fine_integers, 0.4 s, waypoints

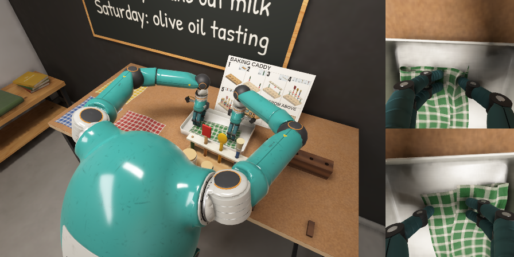R 559 -89 22, -3 0 -100, -100 -4 3, 53, tips 0 -35 145, 12 35 147, -12 35 147. L 548 97 21, -5 0 -100, 100 3 -5, 24, tips 0 23 144, 12 -18 146, -12 -18 146. Base. Camera -202 -295 828, 61 35 -71, 50 -87 0
55888,-8884,2201,22514,-21599,-392,5285,0,-3513,14533,1152,3471,14658,-1151,3493,14682,54812,9683,2098,-21648,-22293,480,2427,0,2308,14446,1151,-1845,14624,-1152,-1813,14618,0,0,0

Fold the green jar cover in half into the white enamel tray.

56269,-8820,3302,22518,-21623,-335,4220,0,-3012,14558,1151,2971,14658,-1152,2993,14682,55130,9582,3169,-21665,-22338,519,3582,0,2708,14546,1152,-2546,14624,-1152,-2613,14618,12,-49,0
